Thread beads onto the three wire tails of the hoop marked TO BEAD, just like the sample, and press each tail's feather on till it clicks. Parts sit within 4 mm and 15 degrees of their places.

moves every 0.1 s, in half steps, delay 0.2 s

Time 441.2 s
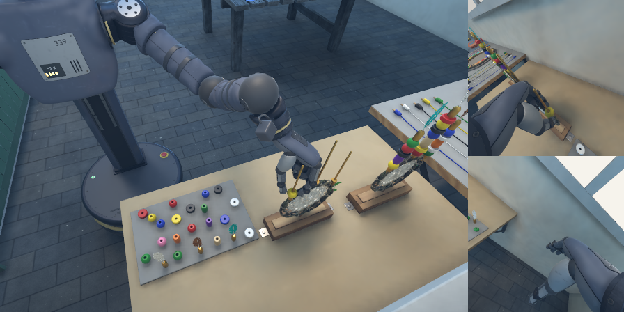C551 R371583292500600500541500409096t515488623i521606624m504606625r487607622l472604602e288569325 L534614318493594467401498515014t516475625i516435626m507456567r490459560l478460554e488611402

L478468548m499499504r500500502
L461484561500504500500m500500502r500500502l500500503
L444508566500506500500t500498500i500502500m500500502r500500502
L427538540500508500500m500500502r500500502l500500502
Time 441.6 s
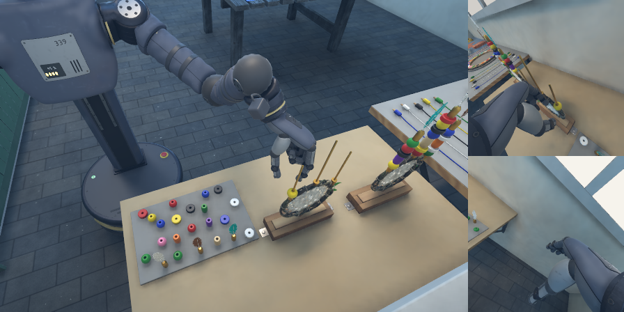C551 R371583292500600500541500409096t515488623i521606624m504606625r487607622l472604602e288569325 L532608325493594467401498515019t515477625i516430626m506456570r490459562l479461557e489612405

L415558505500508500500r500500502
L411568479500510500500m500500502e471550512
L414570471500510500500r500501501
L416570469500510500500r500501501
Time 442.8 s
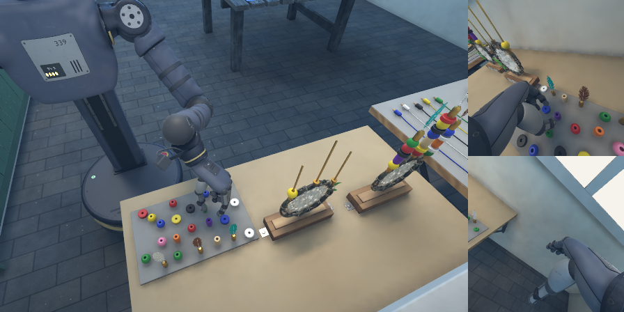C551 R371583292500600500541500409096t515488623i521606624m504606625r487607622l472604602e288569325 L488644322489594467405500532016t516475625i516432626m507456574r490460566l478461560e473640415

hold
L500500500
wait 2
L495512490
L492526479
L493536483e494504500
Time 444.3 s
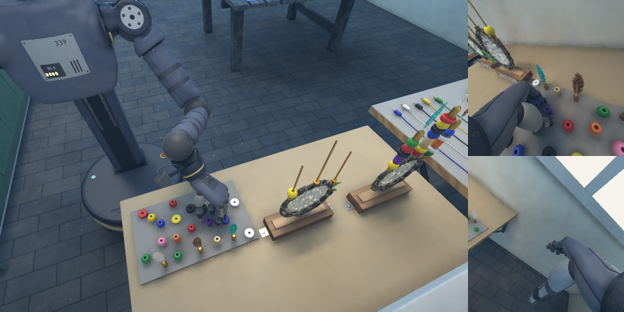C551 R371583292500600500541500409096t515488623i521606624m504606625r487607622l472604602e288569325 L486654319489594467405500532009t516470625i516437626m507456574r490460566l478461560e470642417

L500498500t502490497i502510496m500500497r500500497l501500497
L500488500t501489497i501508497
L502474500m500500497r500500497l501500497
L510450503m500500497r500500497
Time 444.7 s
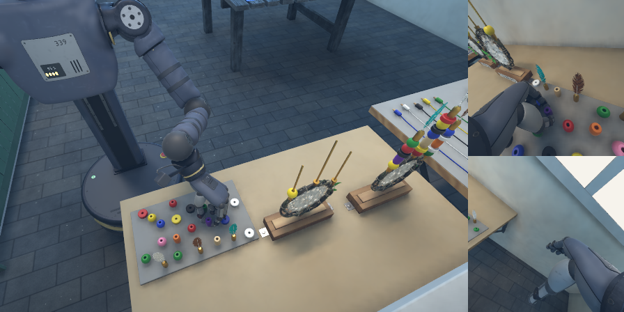C551 R371583292500600500541500409096t515488623i521606624m504606625r487607622l472604602e288569325 L486654319489594467405500532006t515470624i516441625m507456573r490460565l479461558e470642417

L518428503t501491498m500500497l501500498
L528416506502496500500m500500497r500500497l500500498
L537412509502494500500
L547412510500492500500m500500497r500499497l500500498e532454475
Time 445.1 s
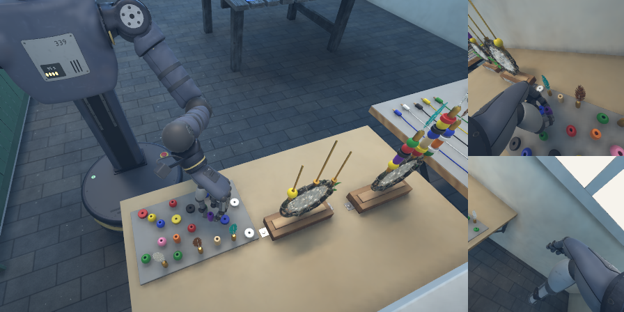C551 R371583292500600500541500409096t515488623i521606624m504606625r487607622l472604602e288569325 L488644319489594467405500532006t515469624i516441626m507456569r490460561l479461555e473639414

L553416510500492500500
L559418513500492500500m500500497r500499498l500499498
L561420513500494500500
L565424511500494500500m500499498r499499499l500499499
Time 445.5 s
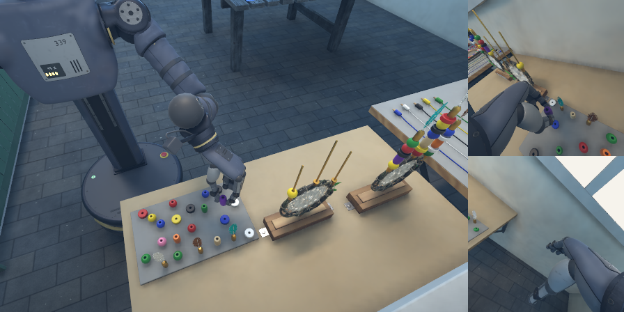C551 R371583292500600500541500409096t515488623i521606624m504606625r487607622l472604602e288569325 L498626321491594467404500527006t515469624i516441626m507456566r490459558l479461553e479630408

L567426511500492498500
L567426511500492498500
L565424511500492500500r500498499l500499499
L564424507500492500500
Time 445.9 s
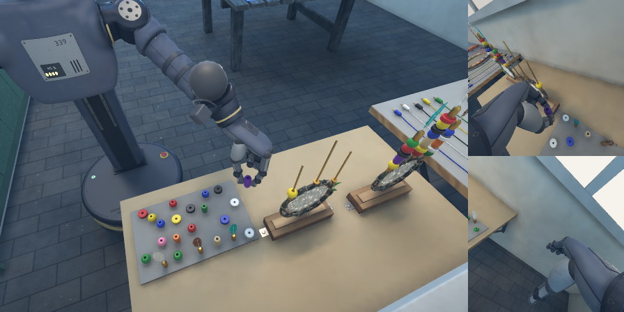C551 R371583292500600500541500409096t515488623i521606624m504606625r487607622l472604602e288569325 L512610323492594467402500522006t515469624i516441626m507455563r490459557l478459551e485619404

L562424503500492500500
L554432498
L545442494
L529460490498498498500
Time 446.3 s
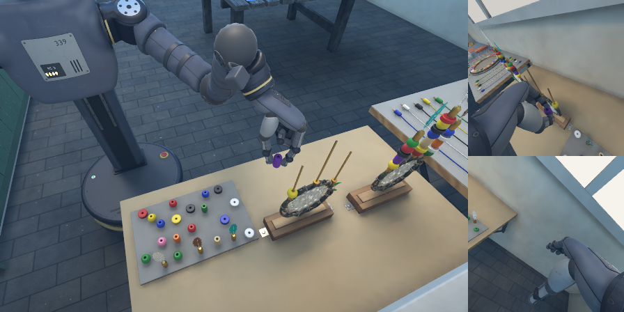C551 R371583292500600500541500409096t515488623i521606624m504606625r487607622l472604602e288569325 L525593325494594467401499516006t515469624i516441626m507455563r490457556l478459551e489606400

L515476491
L505490492
L502496496
hold
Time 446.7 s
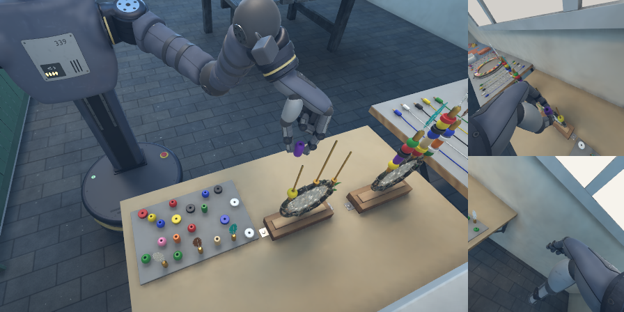C551 R371583292500600500541500409096t515488623i521606624m504606625r487607622l472604602e288569325 L532584323495594466401500515006t515469624i516441626m507455563r490457556l478459551e490596397

hold
hold
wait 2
L503502484502500500500
L506504470504500500500
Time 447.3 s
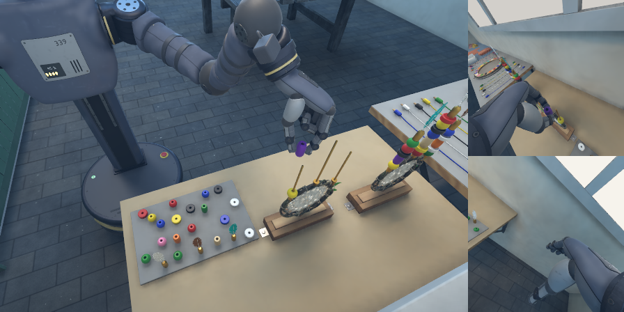C551 R371583292500600500541500409096t515488623i521606624m504606625r487607622l472604602e288569325 L533584323495594466401500515006t515469624i516441626m507455563r490457556l478459551e490596396

L504506472
L503510486
L504510496
L504512500
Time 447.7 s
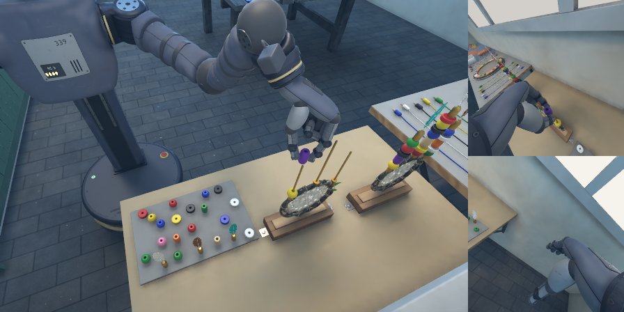C551 R371583292500600500541500409096t515488623i521606624m504606625r487607622l472604602e288569325 L534585319495595468401500515006t515469624i516441626m507455563r490457556l478459551e488593394

L502510502
L500506500
hold
hold
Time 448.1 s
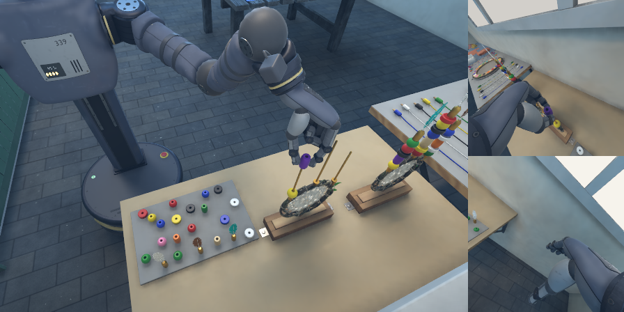C551 R371583292500600500541500409096t515488623i521606624m504606625r487607622l472604602e288569325 L534587318495594468401500515006t515469624i516441626m507455563r490457556l478459551e488594394

hold
L500520500
L500540500e505526514
L500554500
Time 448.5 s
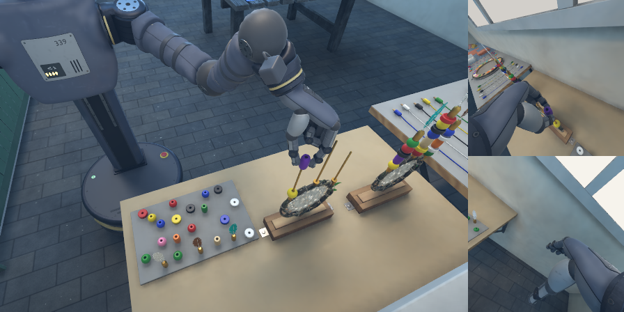C551 R371583292500600500541500409096t515488623i521606624m504606625r487607622l472604602e288569325 L534588318495594468401500515006t515469624i516441626m507455563r490457556l478459551e488595394

L500560502
L500566502
L500566500t501493498i501506498
L500548500t500498499i500502499
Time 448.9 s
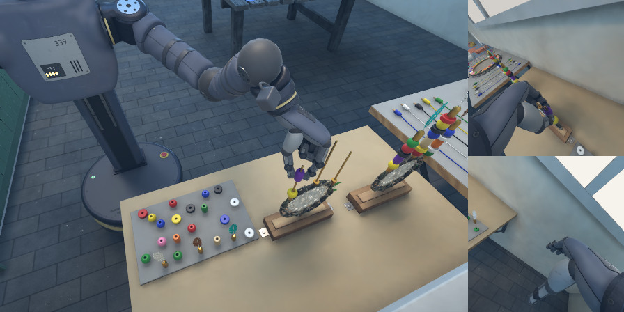C551 R371583292500600500541500409096t515488623i521606624m504606625r487607622l472604602e288569325 L534600318495594468401500515006t515469624i516441626m507455563r490457556l478459551e489602397

L500524500t500501500i500499500
L500508500t500502500i500498500
L500502502t500503500i500497500
L501498514t500504500i499496500
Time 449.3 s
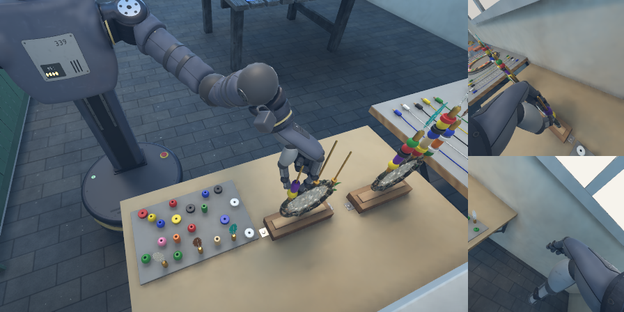C551 R371583292500600500541500409096t515488623i521606624m504606625r487607622l472604602e288569325 L534608318495594468401500515008t515470624i515439626m507455563r490457556l478459551e488608400

L502496528i499494500m500502503r500502503l500501503
L500494548t500501500m500501503r500501503
L493498564i500498500m500501507r500502506l501502506
L474510574500504500500m500500504r500501504l501501503
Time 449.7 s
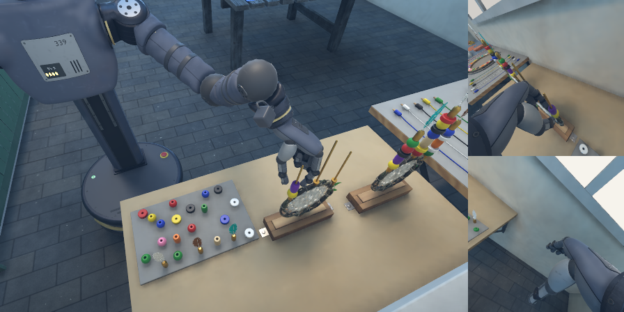C551 R371583292500600500541500409096t515488623i521606624m504606625r487607622l472604602e288569325 L534608322495594468401500515014t515474624i515434626m507456565r490458558l478459552e489610402

L456526575500508502500t500504500i500497500
L437544561500512502500i500496500m499500502r500500502l500500502e498556570
L424556544500514500500t500504500r500500502
L419562532500516500500m500500502r500500502
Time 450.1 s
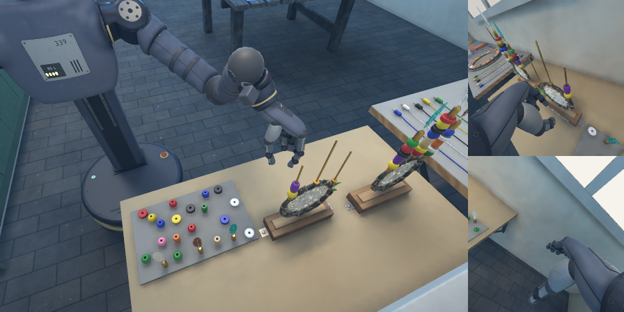C551 R371583292500600500541500409096t515488623i521606624m504606625r487607622l472604602e288569325 L529610335494594467402500517015t515474624i515432626m507456569r490459562l478461556e491618414

L418564525500516502500m500500502r500500502l501500502
L418568521500514502500m500500502
L420570520500514502500m500500502
L424572518500514502500m500500502r500501501
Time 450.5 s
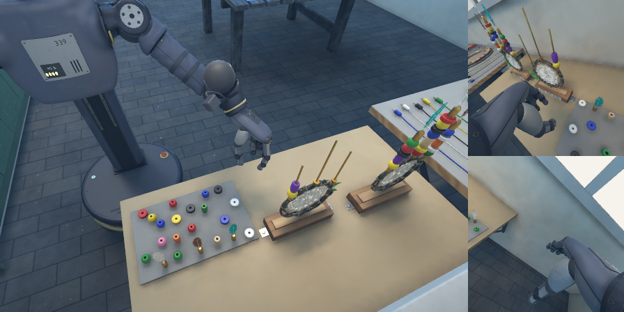C551 R371583292500600500541500409096t515488623i521606624m504606625r487607622l472604602e288569325 L513623343491594467404501528021t515478624i515428626m506456572r490459564l478461558e487631427

L430572516500514500500
L449564514502512500500
L469550508
L486530503
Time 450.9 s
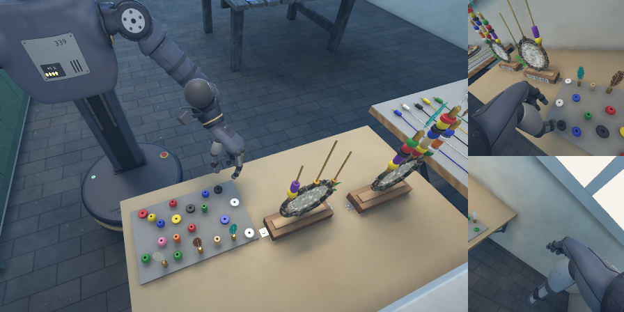C551 R371583292500600500541500409096t515488623i521606624m504606625r487607622l472604602e288569325 L495640348487594468408500538021t515478624i515428626m506457574r490460566l479461559e479641438

hold
L500502500
hold
hold
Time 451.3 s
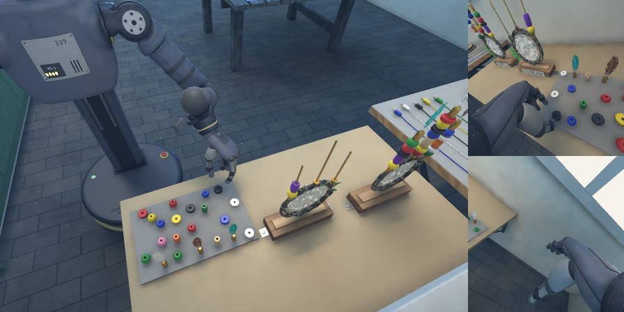C551 R371583292500600500541500409096t515488623i521606624m504606625r487607622l472604602e288569325 L492645348486594469408500540021t515478624i515428626m506457574r490460566l479461559e476644442

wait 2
L497516492
L493532483
L493542485
L496542494498502500500e491508517
L500534498e495504518
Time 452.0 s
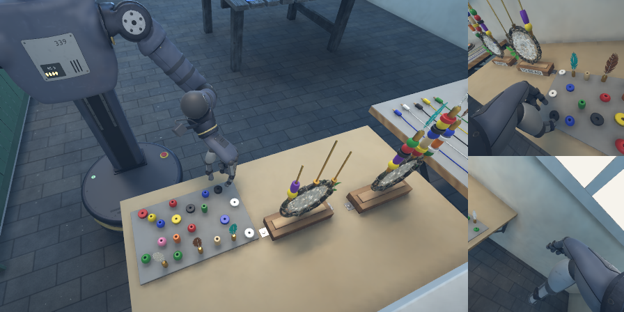C551 R371583292500600500541500409096t515488623i521606624m504606625r487607622l472604602e288569325 L492648347486594469408500540021t515478624i515428626m506457574r490460566l479461559e475645441

L500524500500500500500
L500514500
hold
hold
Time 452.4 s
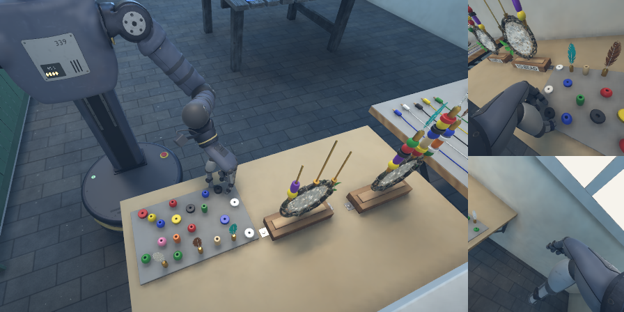C551 R371583293500600500541500409096t515488623i521606624m504606625r487607622l472604602e288569325 L491656346486594469409500540021t515478624i515428626m506457574r490460566l479461559e473646444

hold
L500504500t500496500i500505500
L498502500i500506500
Lt500495500i500507500
Lt500496500i500508499
Lt500496500i501509499
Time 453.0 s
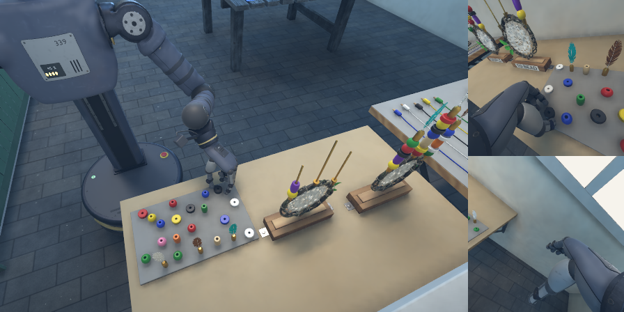C551 R371583292500600500541500409096t515488623i521606624m504606625r487607622l472604602e288569325 L492656346486594469408500540018t515476624i515430626m506457574r490460566l479461559e473646444

Lt500496500i501508499
Lt499498500i500504499
L500500500t500494498i501508497m500500498r500499498l500500499
L500492500t500492498i501510497m500500497r500500497l500500497
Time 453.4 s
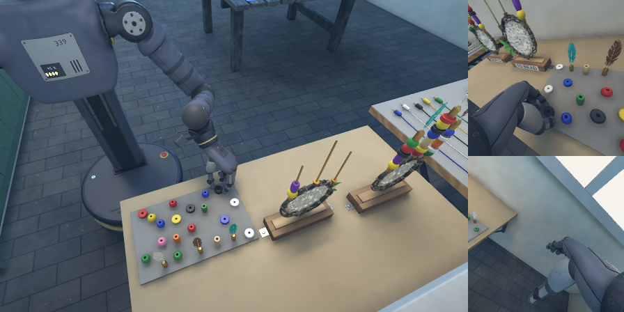C551 R371583292500600500541500409096t515488623i521606624m504606625r487607622l472604602e288569325 L491656346486594469408500540012t516473625i515435626m506457574r490460566l479461559e473646444

L502476500m500500497r500500497l501500497
L508450499t501493499i501506499m500500497r500500497
L515428493500498500500t501495499i501504499m500500497r500500497l500500498
L525414488500494500500m500500497
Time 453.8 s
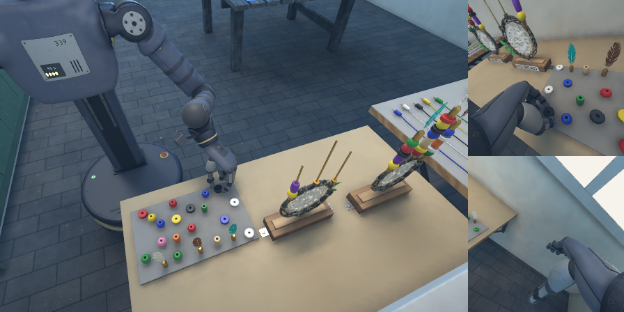C551 R371583292500600500541500409096t515488623i521606624m504606625r487607622l472604602e288569325 L491654346486594469409500540012t515473624i515436625m506456572r490460563l479461557e474646443

L535410485500490500500r500499498l500499499
L542410481500490500500
L546414480500490500500
L552418478500488500500
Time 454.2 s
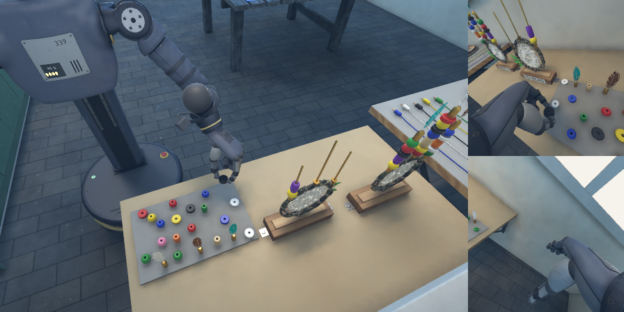C551 R371583292500600500541500409096t515488623i521606624m504606625r487607622l472604602e288569325 L497637343487594468407500537012t515473624i516436625m507456568r490460560l479460555e479640433

L556420476500488500500e532442446
L558422473500490498500
L558424473500490498500
L558424473498488500500
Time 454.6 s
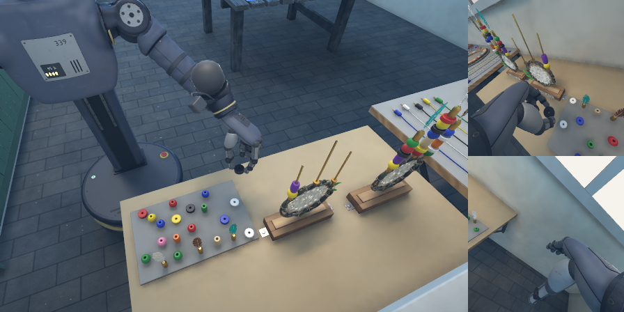C551 R371583292500600500541500409096t515488623i521606624m504606625r487607622l472604602e288569325 L507619339490594468404499529012t515473624i516436625m507456568r490459560l479460555e486629420

L559424471498488500500
L557424468500488500500
L555424468500490498500
L547432470500492498500t501494499i500505499
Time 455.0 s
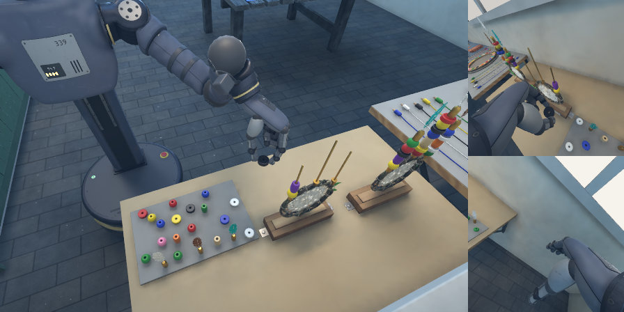C551 R371583292500600500541500409096t515488623i521606624m504606625r487607622l472604602e289569325 L520603333492594467402499521012t515473624i516436625m507456568r490459560l479460555e490616409

L536444473t501493498i500506499m500500499l500500499
L524462478t501492498i500507498m500499498r500499499
L513478485t501493498l500499499
L505490492t500496499i500505499
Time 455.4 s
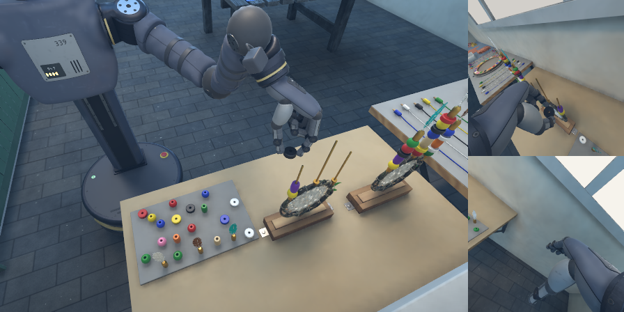C551 R371583292500600500541500409096t515488623i521606624m504606625r487607622l472604602e288569325 L530588326494594467401499516012t516473624i515436626m507456568r490459560l479460555e491600400

L500496496m500501501
L500498498498500500500t500495499r500500501l500501501
L500500500i501505499
hold
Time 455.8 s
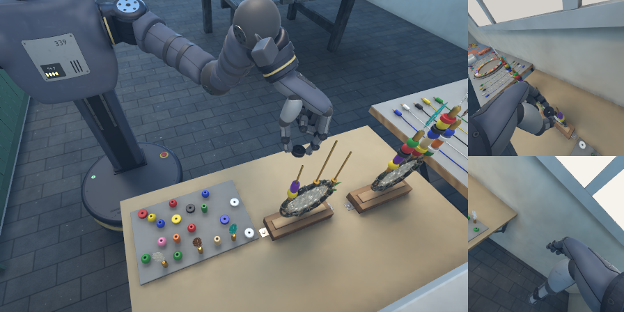C551 R371583292500600500541500409096t515488623i521606624m504606625r487607622l472604602e289569325 L532585324495594467401500516012t516473624i515435626m507456567r490458559l478459554e491597398

hold
hold
L503502482
L507504466
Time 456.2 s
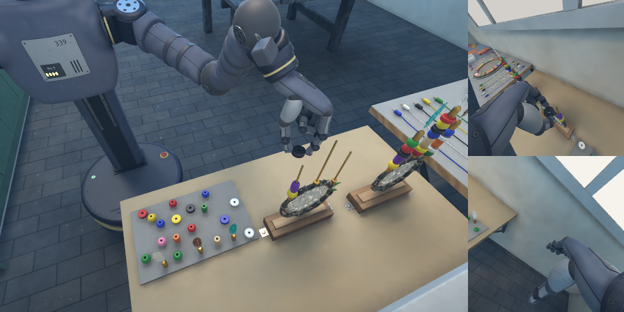C551 R371583292500600500541500409096t515488623i521606624m504606625r487607622l472604602e289569325 L532585324495594466401500516012t516473624i515435626m507457567r490458560l478460555e491597398

L506506470500500498500
L505508484
L504510494
L504512500
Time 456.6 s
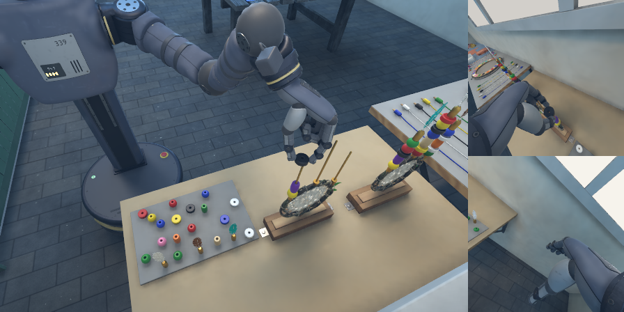C551 R371583292500600500541500409096t515488623i521606624m504606625r487607622l472604602e289569325 L533586319495594466401500516012t516473624i515435626m507457567r490458560l478460555e489595395

L502510502
L500506500
hold
hold
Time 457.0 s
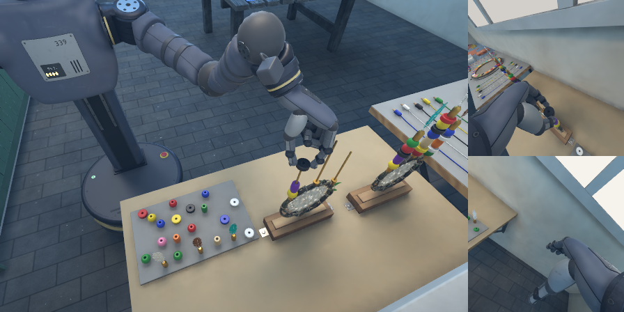C551 R371583292500600500541500409096t515488623i521606624m504606625r487607622l472604602e288569325 L534588318495594466401501516012t516473624i515435626m507457567r490458560l478460555e489596395

hold
L500520500
L500540500
L502556500
